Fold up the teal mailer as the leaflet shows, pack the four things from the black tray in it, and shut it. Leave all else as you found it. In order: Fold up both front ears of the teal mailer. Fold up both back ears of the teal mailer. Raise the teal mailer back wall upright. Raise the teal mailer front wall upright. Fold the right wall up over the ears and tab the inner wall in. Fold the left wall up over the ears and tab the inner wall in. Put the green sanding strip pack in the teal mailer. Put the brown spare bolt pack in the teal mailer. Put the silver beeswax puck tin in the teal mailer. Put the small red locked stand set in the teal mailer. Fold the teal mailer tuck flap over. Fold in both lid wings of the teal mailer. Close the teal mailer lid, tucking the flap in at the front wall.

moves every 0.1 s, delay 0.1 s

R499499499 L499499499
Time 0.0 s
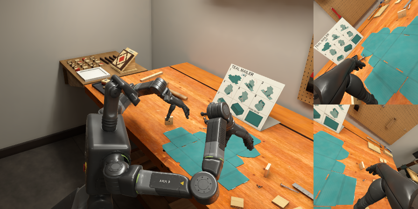C527 R582683510500600500597500523096t515488623i521606624m504606625r487607622l472604602e538676439 L526700601500600500403500478096t515512623i521394624m504394625r487393622l472396602e457686651

R499496499 L499496499
R498490499e496487498 L498491499e502498498
R497482499500500499500e493476496 L498483499500500499500e501493497
R497475498e490469496 L498476499e501488495
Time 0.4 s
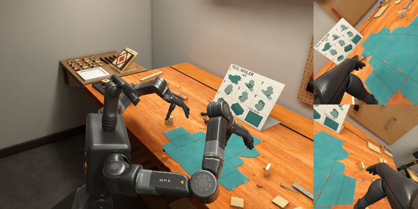C527 R582680510500600500597500523096t515488623i521606624m504606625r487607622l472604602e537671439 L526697601500600500403500478096t515512623i521394624m504394625r487393622l472396602e457685651

R497471498e490467498 L497471499e502483494
R499469499e491466500 L499469499e502480494
R500473500e492469500 L500473499e500479495
R500477499e493472500 L500477499e499480496
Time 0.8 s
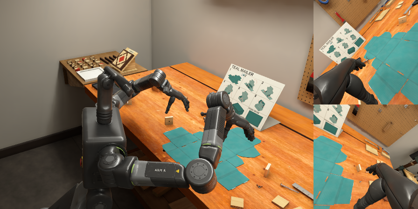C527 R581669510501600500597499523096t515488623i521606624m504606625r487607622l472604602e533658438 L525686601501600500403501478096t515512623i521394624m504394625r487393622l472396602e458677649

R500479499e493474499 L499478499e498481496
R499477499e493473500 L499476499e499480496
R499476499e494473500 L499475499e500480496
R499479499e495476500 L499479499e499482497
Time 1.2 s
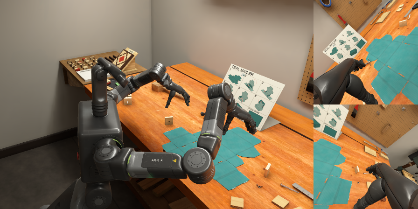C527 R581661510501600500597499523096t515488623i521606624m504606625r487607622l472604602e531650438 L525679601501600500403501478096t515512623i521394624m504394625r487393622l472396602e457672648

R500481499e495478500 L500481500e499484497
R500481500e496478500 L500480500e499483497
R500479500e496477501 L500479499e500483497
R499480500e496477500 L499479499e500483497
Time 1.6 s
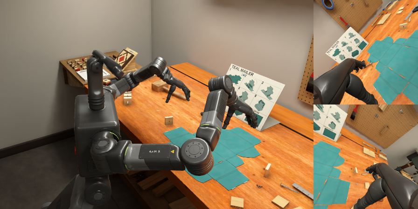C527 R582653510501600500597499523096t515488623i521606624m504606625r487607622l472604602e529639438 L526670601501600500403500478096t515512623i521394624m504394625r487393622l472396602e457663646

R499480499e496478500 L499480499e501484496
R499480499e497477500 L500480499e501484496
R500481499e497476499 L500481499e500484496
R500485499e497478499 L500485499e499486497
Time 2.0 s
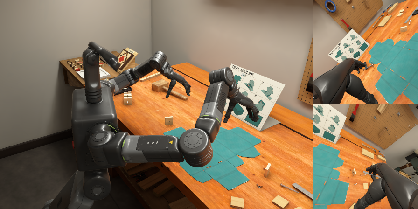C527 R582647510501600500597499523096t515488623i521606624m504606625r487607622l472604602e528633438 L526664601501600500403500478096t515512623i521394624m504394625r487393622l472396602e457659645

R500492499e498487499 L499492499500500501500e501494497
R499498499500500501500e500495501
hold
hold
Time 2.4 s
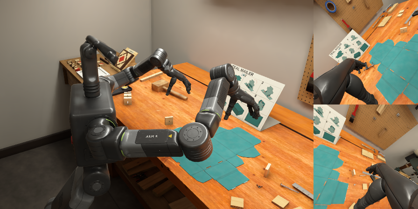C527 R582645510500600500597500523096t515488623i521606624m504606625r487607622l472604602e527627438 L526662601500600500403499478096t515512623i521394624m504394625r487393622l472396602e457656644

hold
hold
B500495506
B500484519
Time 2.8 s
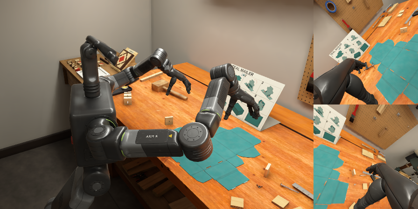C527 R582644510500600500597500523096t515488623i521606624m504606625r487607622l472604602e527627438 L526661601500600499403500478096t515512623i521394624m504394625r487393622l472396602e457656644

B501469537
B502456552
B503447561
B503444565
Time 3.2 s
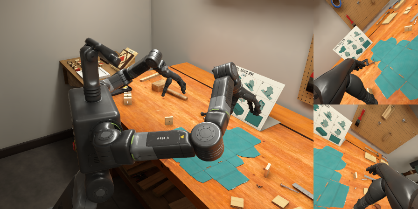C527 R585644514500600499594500534096t515488623i521606624m504606625r487607622l472604602e537627436 L519661598500600499406500466096t515512623i521394624m504394625r487393622l472396602e449656635

B503445564
B503453556
B502463544
B501477528
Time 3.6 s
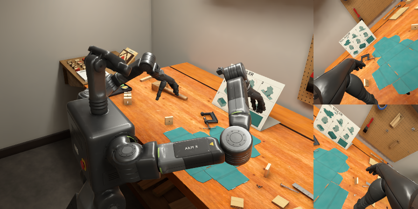C527 R591644518500600500587500550096t515488623i521606624m504606625r487607622l472604602e557627435 L511661589500600500413500450096t515512623i521394624m504394625r487393622l472396602e433656614

B501490512
hold
hold
hold
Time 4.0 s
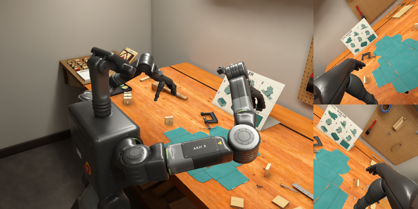C527 R591644522500600499585500553096t515488623i521606624m504606625r487607622l472604602e563627436 L508662590500600499415500447096t515512623i521394624m504394625r487393622l472396602e429656608

hold
hold
hold
hold
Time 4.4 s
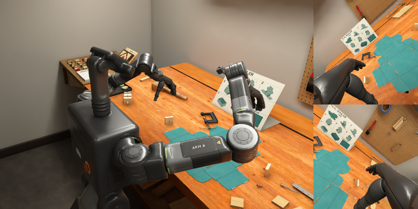C527 R591644521500600500585500553096t515488623i521606624m504606625r487607622l472604602e562627435 L509661589500600500415500447096t515512623i521394624m504394625r487393622l472396602e429656608

hold
hold
hold
R498500500501500501500
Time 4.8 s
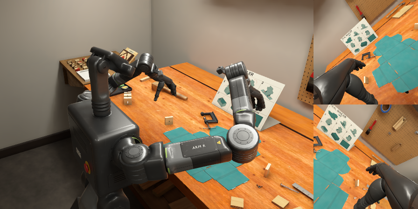C527 R591644521500600500585500553096t515488623i521606624m504606625r487607622l472604602e563627435 L509661589500600499415500447096t515512623i521394624m504394625r487393622l472396602e429656608

R495502502503499503500
R491504505506499506500
R487505508508499509500e501505497
R483506510510499512500e501504496
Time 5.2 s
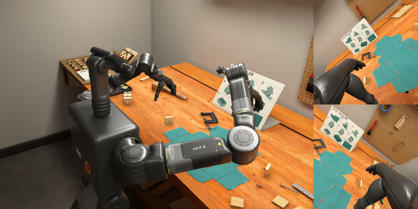C527 R588646523493600506584503554096t515488623i521606624m504606625r487607622l472604602e563628435 L509661589500600499415500447096t515512623i521394624m504394625r487393622l472396602e429656608

R479507513512498514500e501506494
R475507514514498517500e501507492
R472505515516499521500e501509491
R468501516517500524500e501510491
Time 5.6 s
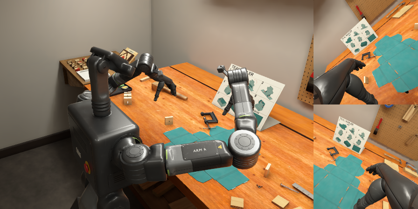C527 R578648529471593521581513557096t515488623i521606624m504606625r487607622l472604602e563631432 L509661589500600499415500447096t515512623i521394624m504394625r487393622l472396602e429656608

R466497515518501528500e501511491
R464492515519502531500e501514490
R463486513520504535500e501515488
R465480511520505539500e500515486
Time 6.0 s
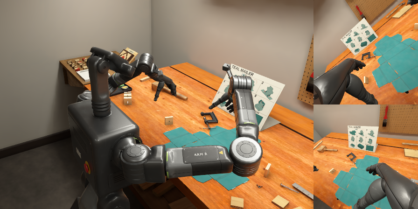C527 R563645536438567541574531560096t515488623i521606624m504606625r487607622l472604602e564636428 L509661589500600499415500447096t515512623i521394624m504394625r487393622l472396602e429656608

R468474509520506543500e499515485
R474468505519508546500e499515485 Le500500500
R482462502518509550500e498516483
R492462498516509553500e498517485
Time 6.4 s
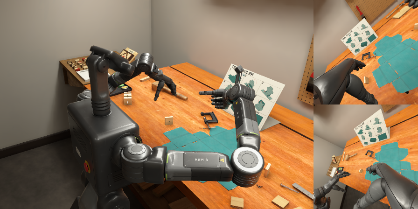C527 R553634539420519556557553563096t515488623i521606624m504606625r487607622l472604602e564640424 L509661589500600500415500447096t515512623i521394624m504394625r487393622l472396602e429655608

R502459494514510556500e497516484
R513462491512510559500e496516483
R524467487511511561500e495516482
R535474485509511563500e494517481
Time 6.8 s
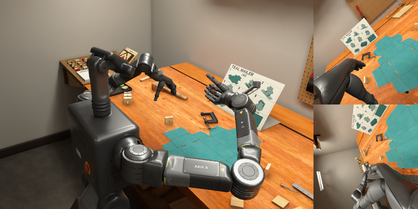C527 R555617538439453564517572568096t515488623i521606624m504606625r487607622l472604602e563646417 L509661589500600499415500447096t515512623i521394624m504394625r487393622l472396602e430656608

R543485482508511564500e494514482
R548498481506510564500e493514481
R551511480505510565500e493513483
R550523479504510565500
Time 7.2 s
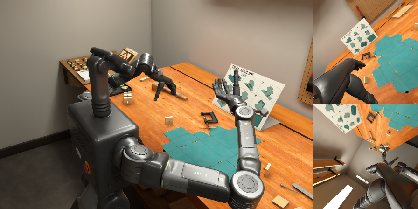C527 R578612531514425564463556574096t515488623i521606624m504606625r487607622l472604602e560652408 L509661589500600499415500447096t515512623i521394624m504394625r487393622l472396602e430656608

R547537478502510565500
R541548477501509565500
R531556477500509563500
R521563477499509561500e491507484
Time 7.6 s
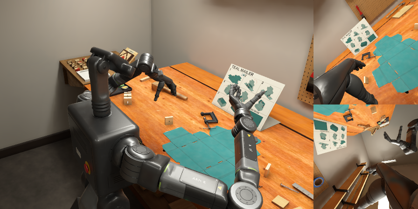C527 R597631523573466559441514580096t515488623i521606624m504606625r487607622l472604602e557656401 L509661589500600499415500447096t515512623i521394624m504394625r487393622l472396602e430656608

R510567477498510558500e490509483 L499499499
R500568477496509556500e491507486
R490565477495509553500e491505486
R481563477495509552500e491503485
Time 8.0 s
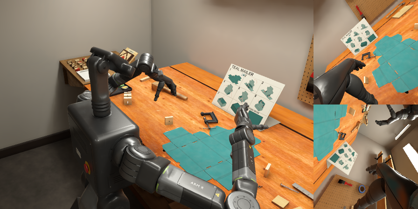C527 R600660514581531549455479587096t515488623i521606624m504606625r487607622l472604602e554658395 L509661589500600499415500447096t515512623i521394624m504394625r487393622l472396602e430656608

R474557477494509548500e492503488
R469551477493508545500e492502488
R466544479493507540500
R464537480493506536500
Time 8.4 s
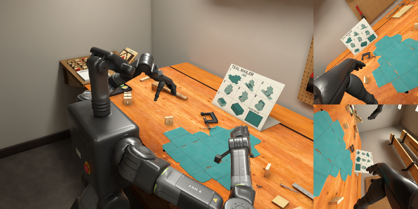C527 R590680506557573537478469593096t515488623i521606624m504606625r487607622l472604602e551659391 L509661589500600499415500447096t515512623i521394624m504394625r487393622l472396602e430656608

R464532481493505533500
R466525482493505530500
R469520484493504526500
R473514487494503521500
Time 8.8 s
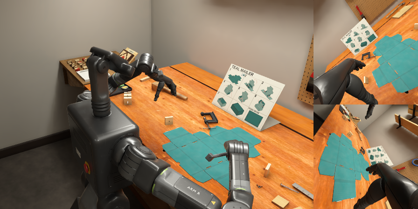C527 R576693498523594525498474597096t515488623i521606624m504606625r487607622l472604602e549659387 L509661589500600500415500447096t515512623i521394624m504394625r487393622l472396602e430656608

R477510489495502517500
R482507492496502513500
R488504494497501509500e498504498
R493502497
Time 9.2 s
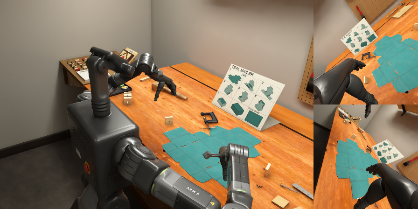C527 R567697493503598518505482598096t515488623i521606624m504606625r487607622l472604602e548658386 L509661589500600500415500447096t515512623i521394624m504394625r487393622l472396602e430656608

hold
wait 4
R499498500
hold
hold
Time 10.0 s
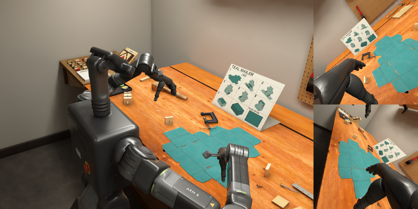C527 R566698493501599517506483598096t515488623i521606624m504606625r487607622l472604602e548660385 L509661589500600500415500447096t515512623i521394624m504394625r487393622l472396602e430656608

hold
Lt502499500i500499499
Lt527482502i501494497m500494499r500498500
Lt554452492i503477488m500480496r499489496l498497498
Lt557424473i504470481m500466488r497476488l495493495
